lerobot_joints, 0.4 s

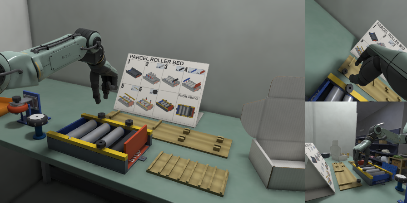R joints -5 19 82 5 -66 -8, 703 88 948, -1 0 -100, 98 22 -1, 23, tips 19 27 149, 20 85 150, 8 52 89, -13 48 79. Torso joints 802. Camera 15 -529 1283, 81 46 -35, 51 -86 6
{"j1.pos": -4.7, "j2.pos": 19.3, "j3.pos": 82.5, "j4.pos": 5.1, "j5.pos": -65.7, "j6.pos": -8.5, "grip.pos": 20, "thumb_x.pos": 19.4, "thumb_y.pos": 27.0, "thumb_z.pos": 148.5, "index_x.pos": 19.5, "index_y.pos": 85.4, "index_z.pos": 150.3, "middle_x.pos": 8.2, "middle_y.pos": 52.3, "middle_z.pos": 89.5, "ring_x.pos": -13.4, "ring_y.pos": 48.2, "ring_z.pos": 79.2, "t1.pos": 802.3}

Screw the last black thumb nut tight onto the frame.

{"j1.pos": -2.5, "j2.pos": 23.3, "j3.pos": 68.6, "j4.pos": 17.5, "j5.pos": -58.8, "j6.pos": -29.7, "grip.pos": 20, "thumb_x.pos": 19.6, "thumb_y.pos": 27.0, "thumb_z.pos": 148.5, "index_x.pos": 19.6, "index_y.pos": 85.6, "index_z.pos": 150.2, "middle_x.pos": 7.9, "middle_y.pos": 52.7, "middle_z.pos": 89.3, "ring_x.pos": -13.4, "ring_y.pos": 48.4, "ring_z.pos": 78.6, "t1.pos": 802.3}
